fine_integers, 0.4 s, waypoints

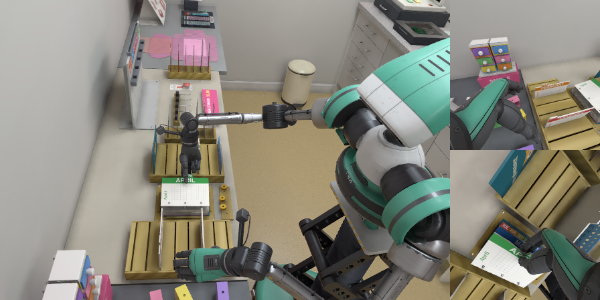R 549 -280 50, 5 77 -63, -9 -63 -77, 0, tips 15 39 124, 24 52 125, 6 53 125, -10 43 56, -22 42 51. L 547 114 170, 0 -56 -83, -100 0 -1, 96, tips 15 12 123, 21 -106 124, 4 -106 125, -13 -107 122, -28 -104 102. Base. Camera 640 631 1001, -18 -73 -65, -98 16 9
54934,-27965,4957,-22516,1307,-18,0,1508,3942,12392,2420,5239,12506,560,5341,12495,-1039,4335,5551,-2195,4189,5055,54719,11431,17048,18823,-18907,5817,9600,1504,1198,12309,2111,-10567,12423,396,-10620,12530,-1255,-10690,12154,-2813,-10442,10219,0,0,0

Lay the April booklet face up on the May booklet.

54885,-28138,4814,-22533,1314,-32,0,1794,5548,11789,2178,4377,12139,524,4557,12096,-1016,4282,5556,-2153,4185,5052,54719,11417,17053,18825,-18909,5818,9600,1502,1198,12309,2112,-10567,12423,394,-10620,12530,-1257,-10690,12154,-2814,-10442,10219,-9,12,0
